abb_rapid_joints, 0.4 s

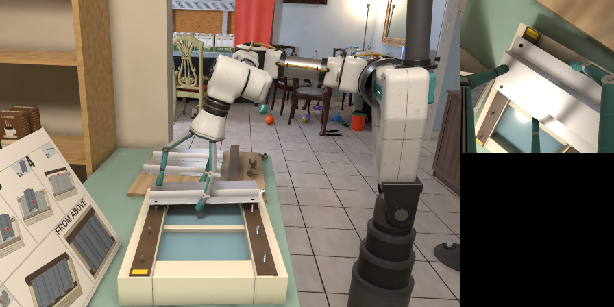R joints 101 8 -93 114 75 -87 -87, 522 171 95, 29 9 -95, -92 -24 -31, 129, tips 0 -66 200, 65 33 200, -65 33 200. Torso joints 259. Base. Camera 257 992 483, 18 -93 -32, -98 -21 4
MoveAbsJ [101.3,7.6,-92.8,114.1,75.2,-86.5,-87.1], vmax, fine, tool0;
g_MoveTo 128.7;
Set_thumb [0.0,-66.4,200.3];
Set_index [64.9,33.4,199.8];
Set_middle [-65.0,32.9,199.7];
Set_torso [259.0];
Set_base [0.0,0.0,0.0];

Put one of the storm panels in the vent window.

MoveAbsJ [100.4,7.6,-93.7,114.1,73.9,-85.9,-86.8], vmax, fine, tool0;
g_MoveTo 114.1;
Set_thumb [0.0,-66.0,200.3];
Set_index [52.9,30.6,200.9];
Set_middle [-52.5,29.9,200.9];
